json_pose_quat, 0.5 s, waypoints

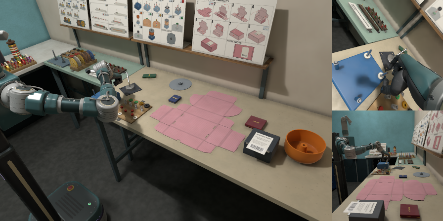R 569 -103 93, 1 0 -100, 91 42 1, 19, tips 17 23 106, 17 71 108, 6 43 72, -10 40 62, -21 39 57. Base. Camera -199 -1174 834, 60 53 -60, 60 -79 -9
{"arm": {"position": [0.569, -0.103, 0.093], "rotation": [0.005, 0.539, 0.842, 0.003], "gripper": 0.019, "thumb": [0.017, 0.023, 0.106], "index": [0.017, 0.071, 0.108], "middle": [0.006, 0.043, 0.072], "ring": [-0.010, 0.040, 0.062], "little": [-0.021, 0.039, 0.057]}, "base": [0.000, 0.000, 0.000]}

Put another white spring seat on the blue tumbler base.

{"arm": {"position": [0.565, -0.108, 0.118], "rotation": [0.004, 0.539, 0.843, 0.002], "thumb": [0.017, 0.023, 0.107], "index": [0.017, 0.070, 0.108], "middle": [0.006, 0.043, 0.074], "ring": [-0.010, 0.040, 0.066], "little": [-0.021, 0.039, 0.060]}}
